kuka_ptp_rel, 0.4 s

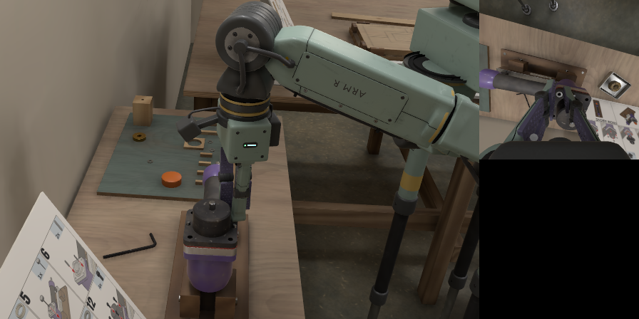R joints -75 109 69 103 66 105 -28, 648 145 188, 0 0 -100, 12 99 0, 15. Torso joints 580. Camera 898 758 666, -32 -79 -52, -94 34 6

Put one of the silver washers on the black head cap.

PTP_REL {A1 -0.01, A2 0.45, A3 -0.48, A4 -0.51, A5 -0.45, A6 0.47, A7 0.18}
GRIP(26.7)
